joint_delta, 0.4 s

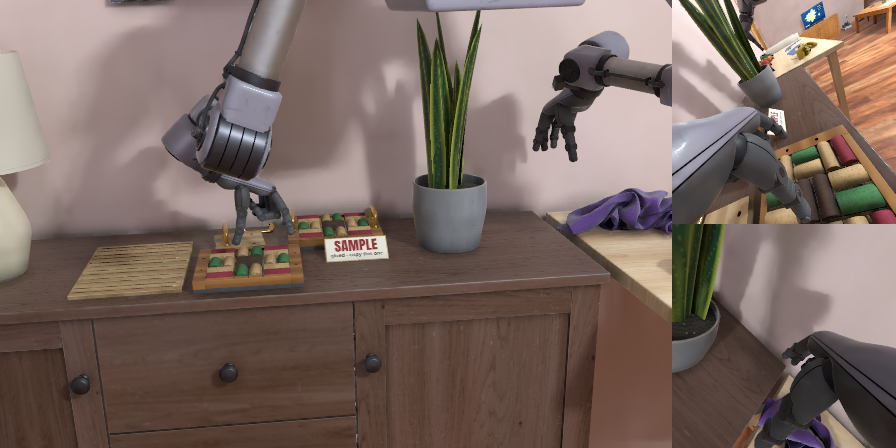R joints -37 28 137 9 -61 23, 301 -328 185, 0 1 -100, 100 0 0, 96, tips 15 -12 123, 26 105 124, 5 106 125, -16 106 122, -40 102 103. L joints -2 22 97 66 -98 -80, 330 272 75, -14 -10 -99, 0 100 -10, 61, tips 15 6 124, 25 -97 126, 5 -44 75, -11 -40 66, -27 -38 59. Torso joints 599. Base. Camera -1003 505 499, 92 -26 -29, -28 -96 -3

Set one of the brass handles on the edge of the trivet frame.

L478541516519668698496t500498500i500503500m500500500r500500500l500501499 B500500500
